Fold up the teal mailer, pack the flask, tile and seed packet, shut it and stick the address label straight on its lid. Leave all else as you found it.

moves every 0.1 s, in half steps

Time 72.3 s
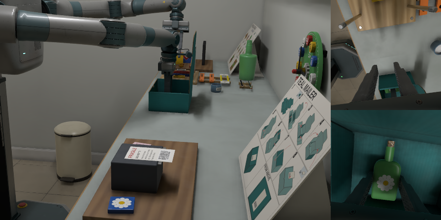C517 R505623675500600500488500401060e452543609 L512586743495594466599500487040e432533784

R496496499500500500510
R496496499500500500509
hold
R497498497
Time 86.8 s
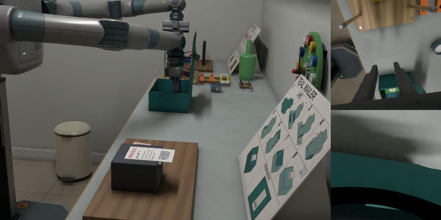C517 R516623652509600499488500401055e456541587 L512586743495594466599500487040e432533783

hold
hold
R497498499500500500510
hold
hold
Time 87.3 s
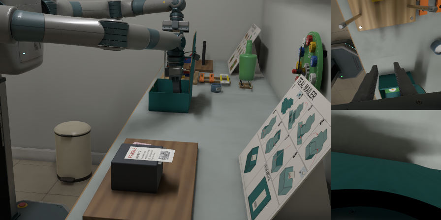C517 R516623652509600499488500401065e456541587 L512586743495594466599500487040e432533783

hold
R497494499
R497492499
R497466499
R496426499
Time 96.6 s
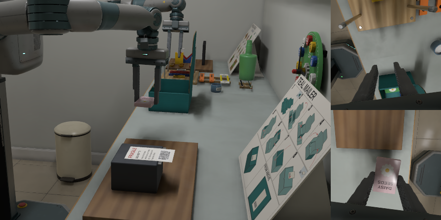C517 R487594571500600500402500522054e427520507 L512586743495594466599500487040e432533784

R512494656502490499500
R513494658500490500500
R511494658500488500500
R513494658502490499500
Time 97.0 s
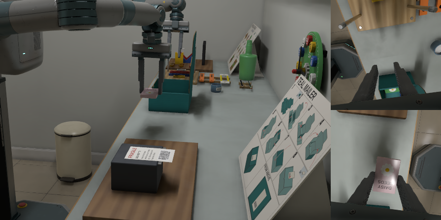C517 R489593598499600499401500515054e441519525 L512586743495594466599500487040e432533784

R516496656502492499500
R520498653
R524500654e550504644
R526502653501498497500e541502647
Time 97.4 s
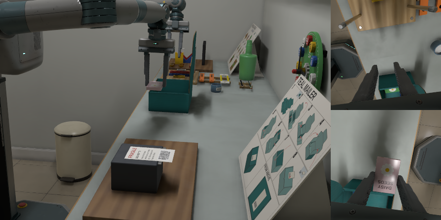C517 R493593624499600499401499513054e451519548 L512586743495594466599500487040e432533784

R528502655
R527506651
R529524636
R528544613
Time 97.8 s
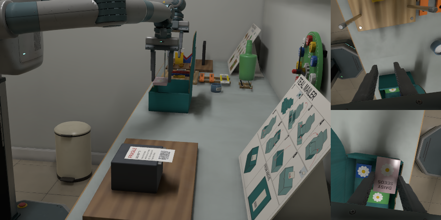C517 R499596650499600499401499512054e455521574 L512586743495594466599500487040e432533784

R519542572
hold
hold
hold
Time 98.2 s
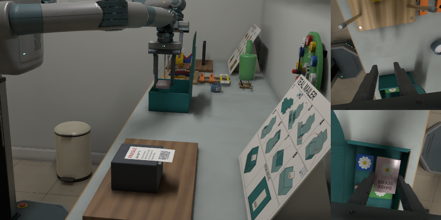C517 R501600656500600500401500512054e456525584 L512586742495594466599500487040e432533783

hold
hold
hold
R499540498
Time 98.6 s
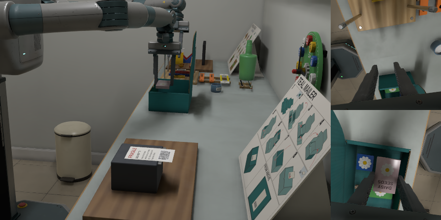C517 R501600656500600500401500512054e456525584 L512586743495594466599500487040e432533783

R499580498
R499606496
R499602498
R497580499
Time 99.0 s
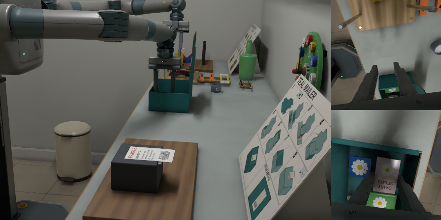C517 R501617656500600500401500512054e456534585 L512586743495594466599500487040e432533783

R496556499
R497530499
hold
hold
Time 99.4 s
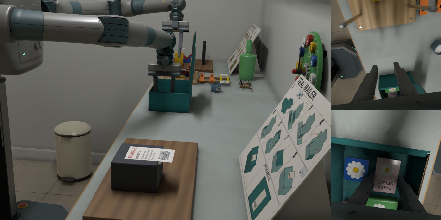C517 R501622656500600500401500512055e456538585 L512586743496594466599500487040e432533784

R497502497
hold
hold
R497502497500500500507
hold
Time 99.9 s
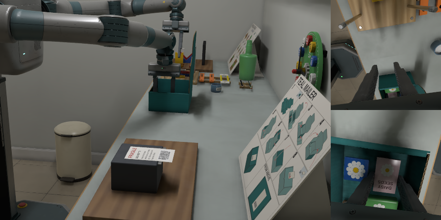C517 R501623656500600500401500512062e456538585 L512586743495594466599500487040e432533783

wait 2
R497496499
R497492499
R497466499
R497424499
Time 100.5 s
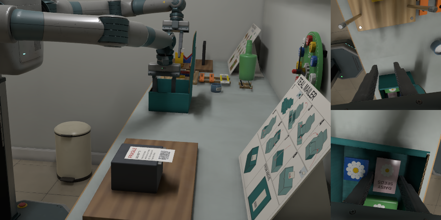C517 R501622656500600500401500512061e456538585 L512586743495594466599500487040e432533783

R497388499
R497366499
R497384499
R497428497
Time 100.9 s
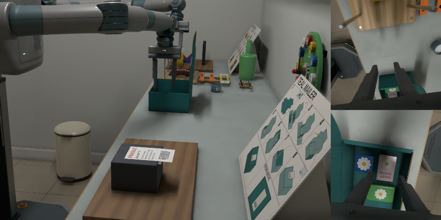C517 R501602656500600500401500512061e456526584 L512586743495594466599500487040e432533784

hold
R497492497
hold
hold
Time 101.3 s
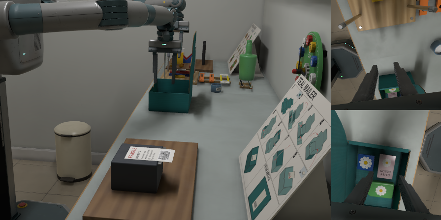C517 R501598656500600500401500512061e456524584 L512586743495594466599500487040e432533783

hold
hold
hold
R497498497
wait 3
B500499501
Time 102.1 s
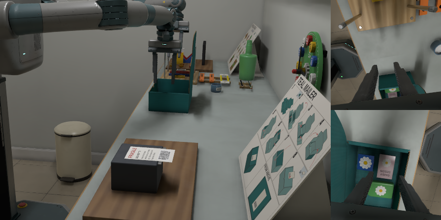C517 R501598656500600500401500512061e456524583 L512586743495594466599500487040e432533784

B502493511
B506483528
B510474542
B511472545
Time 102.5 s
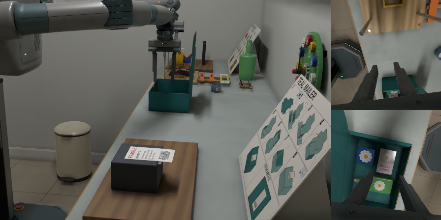C517 R500598662500600500400500505061e461524585 L505586749498594466600500494040e423533783

B509477536
B504488519
hold
hold
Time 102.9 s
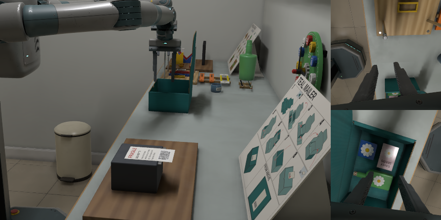C517 R500598665500600500400500498061e466524587 L499586752500594466600500501040e414533782

hold
hold
hold
hold
